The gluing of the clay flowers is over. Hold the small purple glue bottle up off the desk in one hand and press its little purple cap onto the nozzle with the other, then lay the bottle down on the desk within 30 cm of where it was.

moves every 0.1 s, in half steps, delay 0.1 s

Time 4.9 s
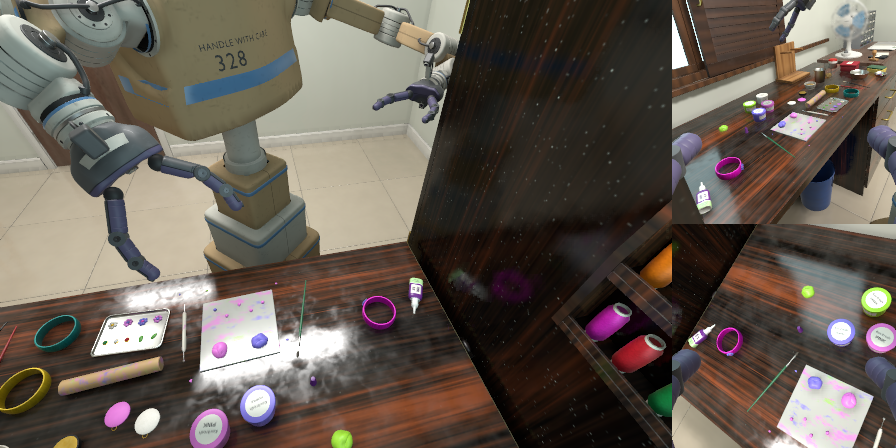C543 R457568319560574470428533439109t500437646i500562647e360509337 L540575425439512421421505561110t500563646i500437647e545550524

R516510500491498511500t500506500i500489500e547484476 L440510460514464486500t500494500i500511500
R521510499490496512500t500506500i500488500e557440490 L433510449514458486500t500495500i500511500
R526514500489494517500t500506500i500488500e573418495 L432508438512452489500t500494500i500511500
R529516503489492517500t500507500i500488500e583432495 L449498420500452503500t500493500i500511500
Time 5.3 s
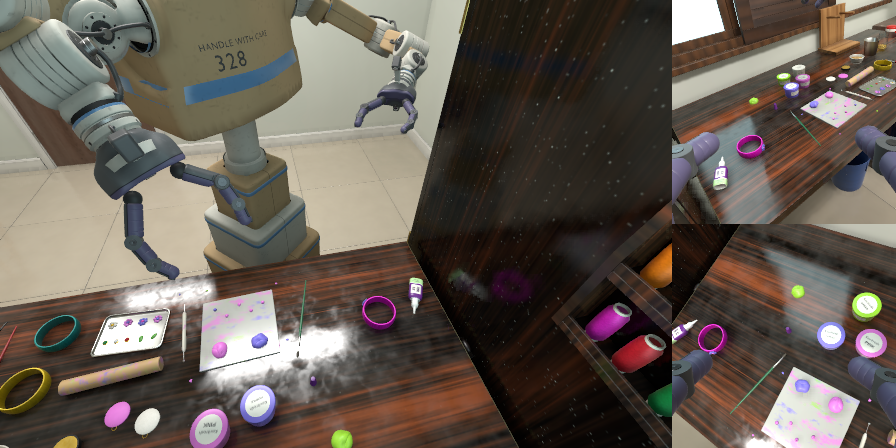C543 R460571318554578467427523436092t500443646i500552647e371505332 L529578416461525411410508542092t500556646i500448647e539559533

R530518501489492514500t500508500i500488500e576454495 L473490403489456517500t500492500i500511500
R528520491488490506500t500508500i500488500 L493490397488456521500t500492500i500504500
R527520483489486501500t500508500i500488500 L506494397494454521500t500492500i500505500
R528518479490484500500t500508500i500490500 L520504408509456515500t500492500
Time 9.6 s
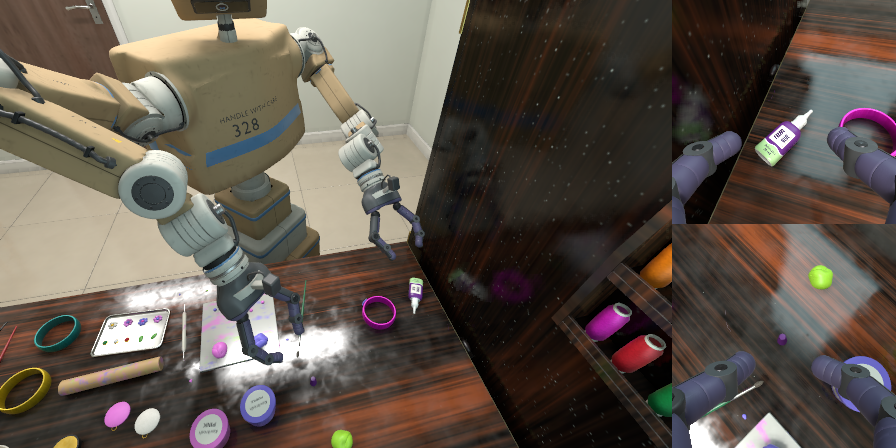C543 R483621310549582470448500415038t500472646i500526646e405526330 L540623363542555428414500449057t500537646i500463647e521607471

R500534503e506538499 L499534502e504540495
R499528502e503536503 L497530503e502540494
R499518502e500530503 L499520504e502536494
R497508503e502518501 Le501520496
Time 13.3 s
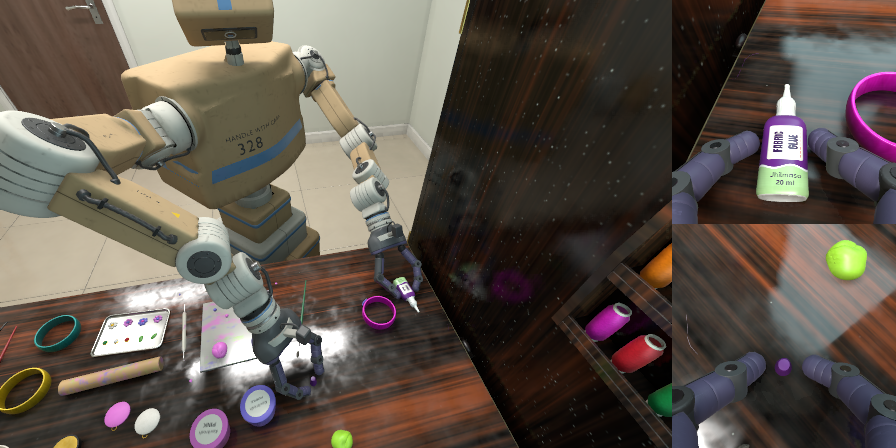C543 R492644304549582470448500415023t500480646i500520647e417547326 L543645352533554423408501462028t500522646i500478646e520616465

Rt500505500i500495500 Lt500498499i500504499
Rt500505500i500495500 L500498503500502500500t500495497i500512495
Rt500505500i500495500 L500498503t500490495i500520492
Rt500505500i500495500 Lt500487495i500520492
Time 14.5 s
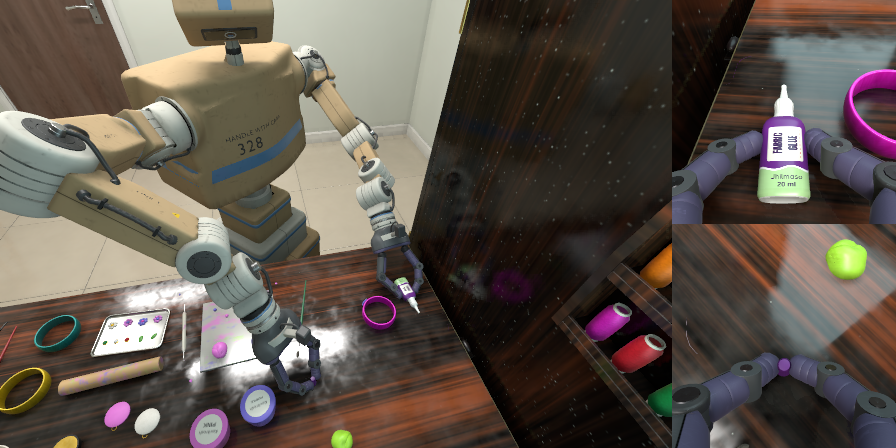C543 R492644304548582470448500415004t500489646i500510646e417547326 L543645352529554421406500466024t500521646i500480646e521615466

R502444504503500500500 L499458502
R505422509510500500500 L493440502498500499500
R510414513521498499500 L489432501494502498500e511484496
R516426518534498496500 L470442496484508495500e511496506
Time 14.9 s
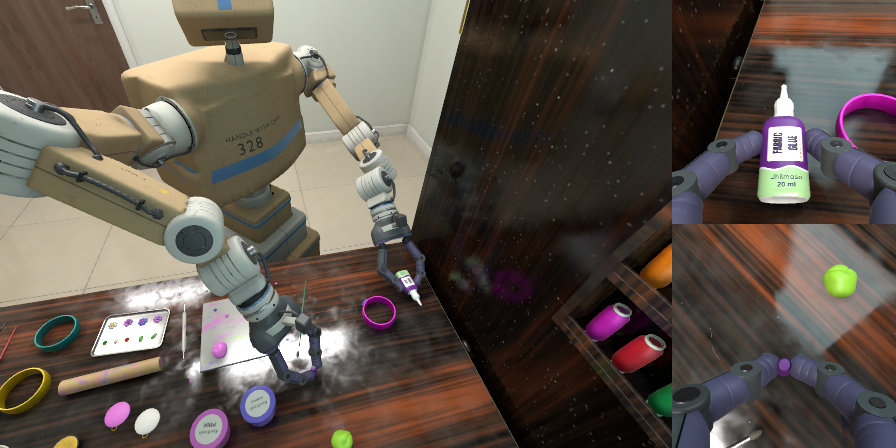C543 R493635305549583473448503415004t500489646i500510646e414542328 L543638352529554421406500466024t500521646i500480646e522614465

R522444523544496497500 L451460494476512491500
R526454526548496495500 L441474491472516490500
R524458527548496495500 L441482491472516490500
R523456529548494495500 L438484491470516489500
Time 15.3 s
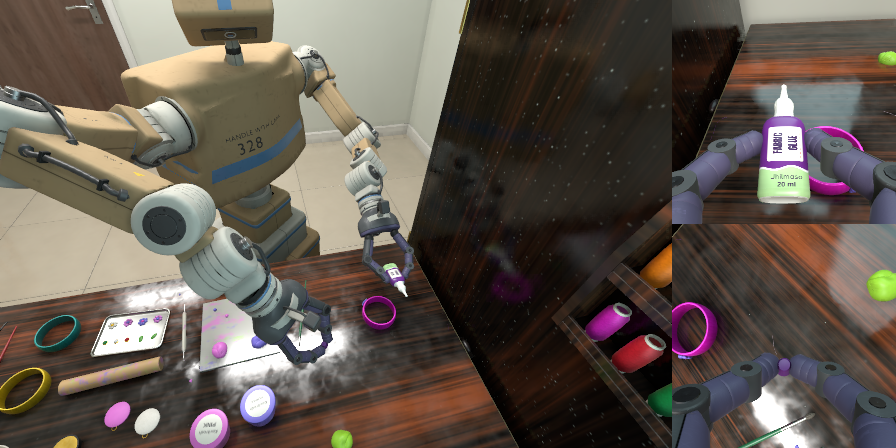C543 R498621311552586503451533420004t500489646i500510646e411540329 L532628349524537410403501475024t500521646i500480646e523616468

R523458529548494495500 L439484492470516489500
R523458529548496495500 L441486491470516489500
R523460529548496495500 L441486491470516489500
R521466532543496494500 L445486492472514490500e482512493
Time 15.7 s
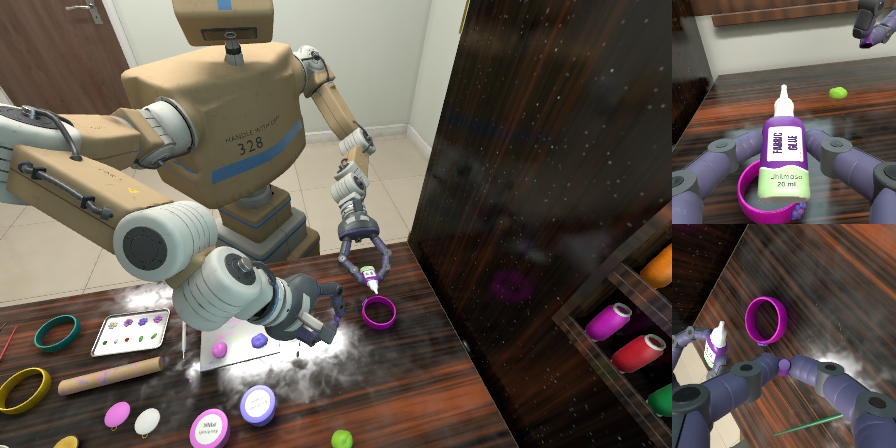C543 R503612317553577535454561435004t500489646i500510646e414544327 L519625346515515402401505486024t500521646i500480646e520621471

R518478535535496495500 L451488491475512493500
R510496536521498496500 L461488494482510493500
R502510535 L471490497487508494500
R500508526503500500500 L484494500
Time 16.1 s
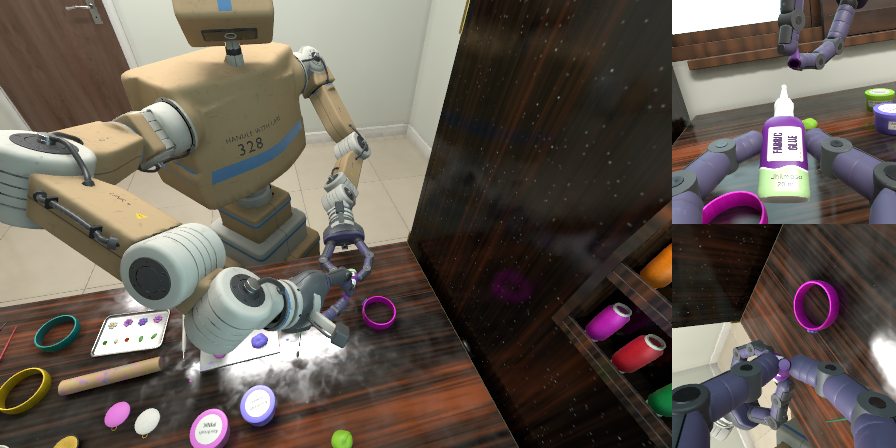C543 R506609324554566552457575449004t500489646i500510646e417550325 L509622344507499400401510493024t500521646i500480646e516624470

L496496502497502500500
hold
hold
R497498503
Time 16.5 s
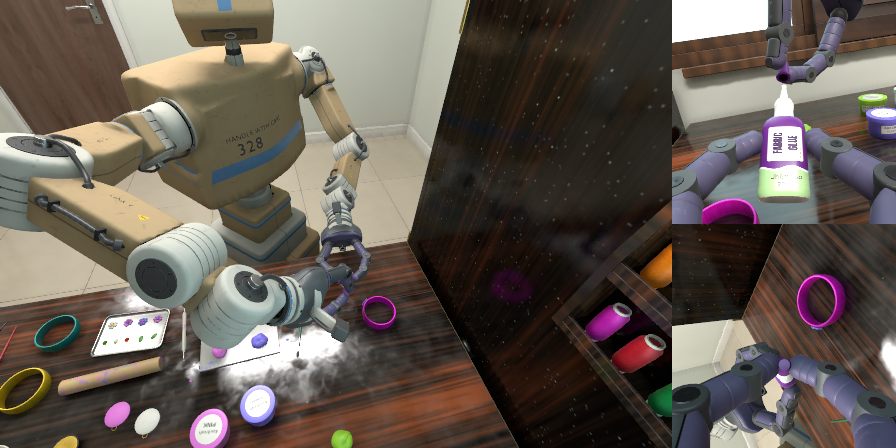C543 R506610326554566552457575450004t500489646i500510646e416551324 L508622344505497400401510494024t500521646i500480646e515624469

R498502506
R498504509
R498504512
R498504512
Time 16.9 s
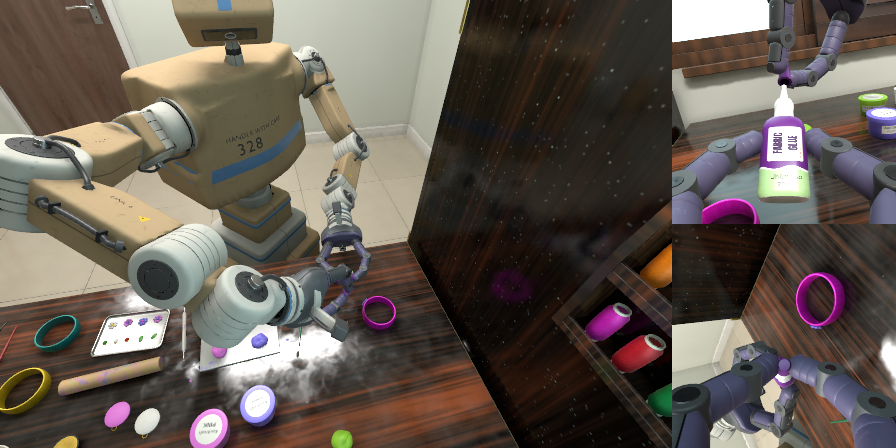C543 R506611327554566552457575449004t500489646i500510646e416551324 L508622344505497400401510494024t500521646i500480646e515624469

R498504512
R500502513
R500502513
R500502513
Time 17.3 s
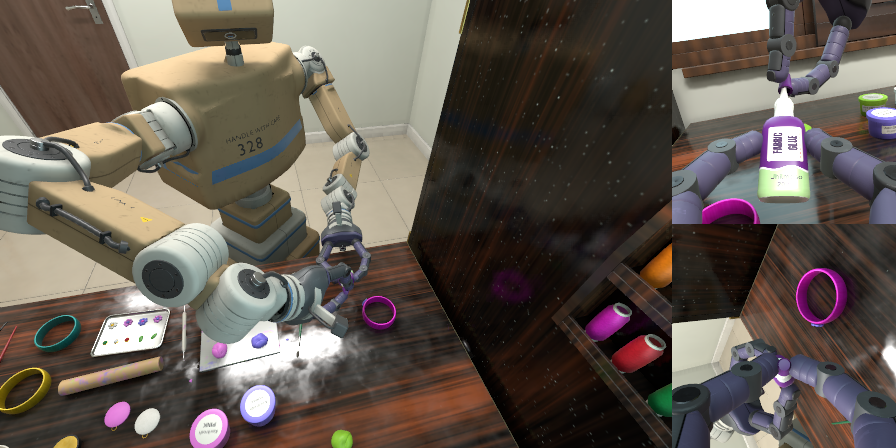C543 R506613329554566552457575449004t500489646i500510646e415552324 L508622344505497400401510494024t500521646i500480646e515624469

R498504512
R498504512
R500502513
R500502513
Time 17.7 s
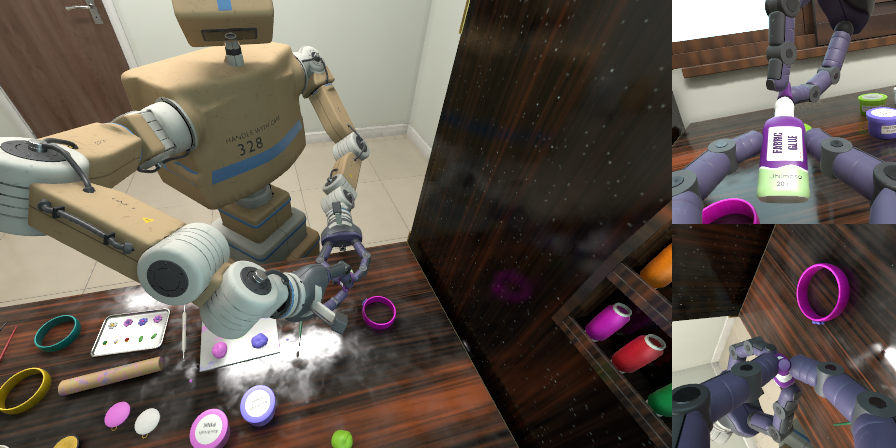C543 R506614331554566552457575449004t500489646i500510646e415552324 L508622344505497400401510494024t500520646i500480646e515624469

hold
R499496502 L499496502
hold
hold
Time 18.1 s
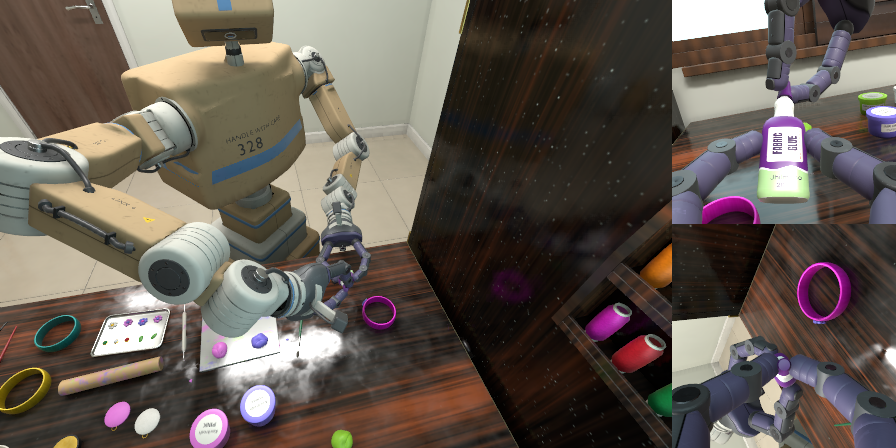C543 R506614331554566552457575449004t500489646i500510646e415552324 L508622344505497400401510494024t500520646i500480646e515624470

hold
hold
Rt500513494i500484493
R499498504t500519490i500475487 Lt500480492i500528488
R498500509t500528482i500462475 Lt500470484i500541476
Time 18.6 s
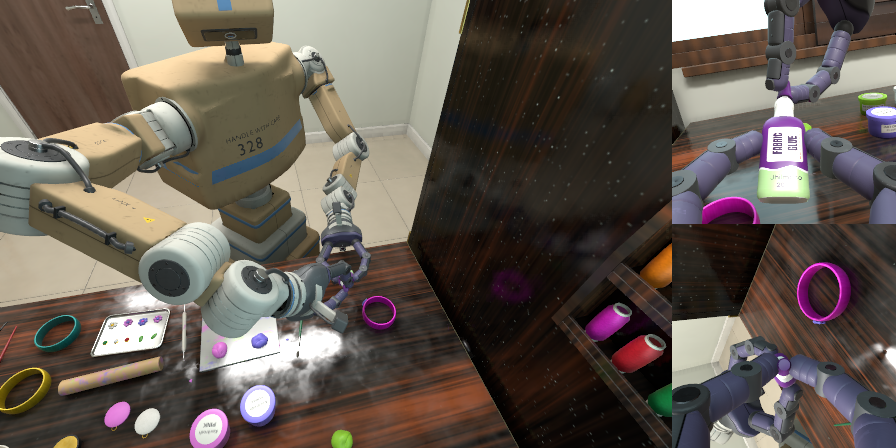C543 R506614331554566552457575449004t500489646i500510646e415552324 L508622344505497400401510494024t500520646i500480646e515624469

R500504513t500531480i500458470 Lt500467482i500545472
R500504516
R499506517t500529481 Li500546471
R498508519
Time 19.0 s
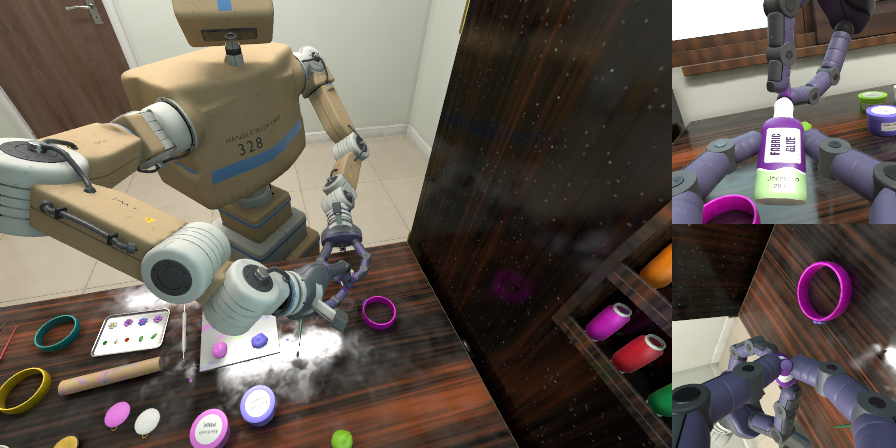C543 R507615332555566552457575449003t500491644i500511646e415552324 L508623344505497400401510494022t500519645i500479646e515624470

R498508519i500458469 L498490499t500469484i500546472
hold
hold
hold
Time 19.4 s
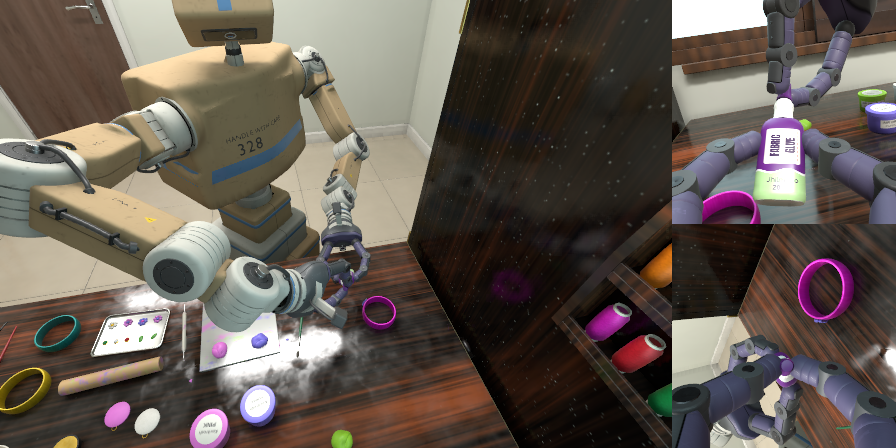C543 R507616333555566551457575449003t500491644i500511646e414553324 L508623345505498400401510494022t500518645i500479646e516625470

R498498506
R498494499
R498490493
R498490490
R498492493
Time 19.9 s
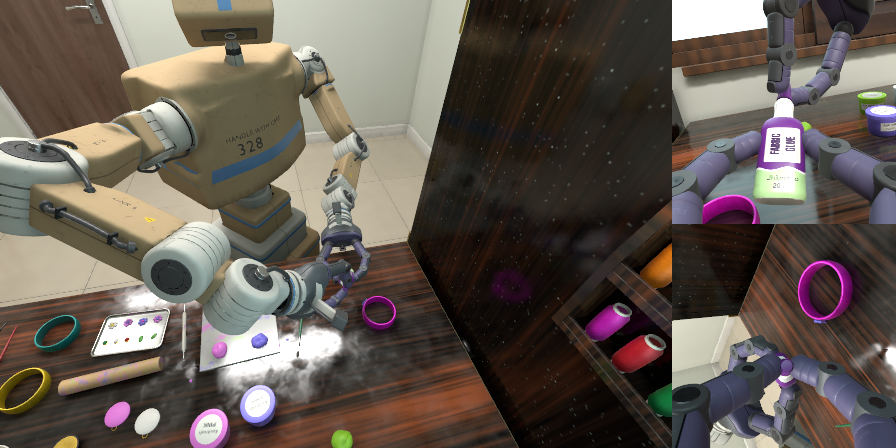C543 R506615332554566552457575449003t500491644i500511646e415552324 L508622344505497400401510494022t500519645i500480646e515624470

R498494499
hold
hold
Rt500522488i500466479
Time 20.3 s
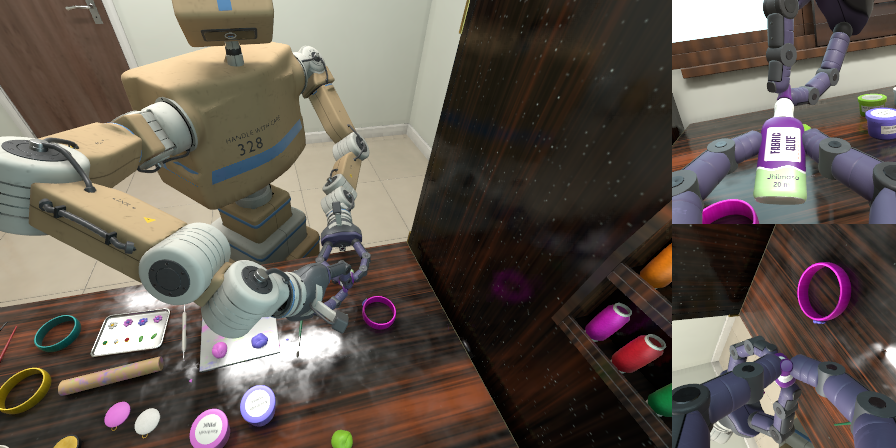C543 R506614331554566552457575449003t500491644i500511646e415552324 L508622344505497400401510495022t500519645i500480646e515624469

Rt500508497i500487495
Rt500499500i500501500
Rt500497500i500503500
Ri500503499
Rt500499499
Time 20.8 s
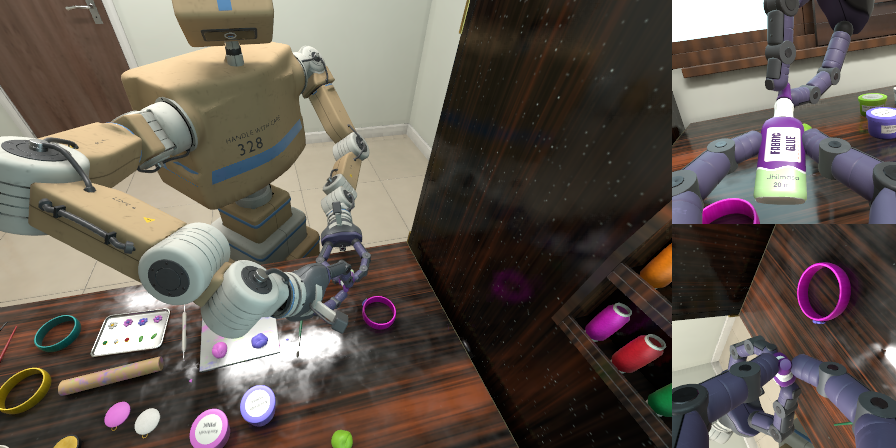C543 R506614331554566552457575449008t500488645i500513646e415552324 L508622344505497400401510494022t500519645i500480646e515624469

Ri500501500
hold
R499496502t500494500i500507500 Lt500469484i500546471
R499492494t500483501i500516500 L499498504
R497486487i500515501 L499500507
